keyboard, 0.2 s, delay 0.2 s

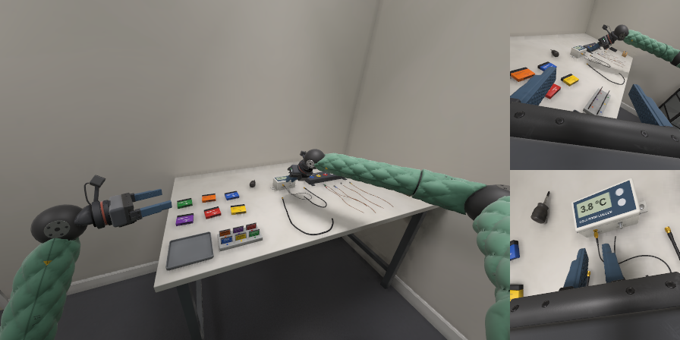R 189 426 816, -34 77 54, 93 19 32, 22. L -282 294 440, 77 8 63, 64 -14 -76, 110. Camera 521, 0 41 91, 100 0 0

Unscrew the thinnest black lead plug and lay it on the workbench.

R> d1 f12 w9 k5 q1 j10
